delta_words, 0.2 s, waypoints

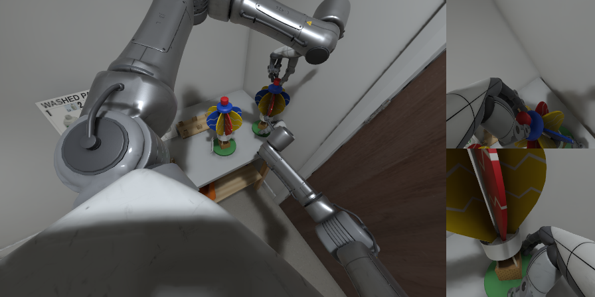R 228 569 548, -36 74 57, 84 -1 54, 70, tips 12 9 134, 26 95 136, 9 96 135, -11 44 70. L 219 317 569, 0 100 0, 49 0 -87, 20, tips 16 -32 134, 26 -68 136, 7 -68 135, -11 -44 65. Base. Head 43 54. Camera 1361, 0 81 59, 100 0 0

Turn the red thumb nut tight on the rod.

R right 2 down 13 tipright 1 open 2t500498500i500500500m497499501r500500500 L down 1 away 2 cw 22 close 15t501488497i499507498m500506498r500499497 B500500500
